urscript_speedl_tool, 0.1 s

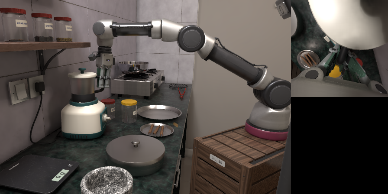R -200 209 1032, -7 100 -5, -57 0 82, 11. Camera 435, 0 25 97, 100 -2 0

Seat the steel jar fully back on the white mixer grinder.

speedl(in_tool([-0.005, 0.002, 0.054, 0.00, 0.00, 0.00]), a=5)
rq_move(236)
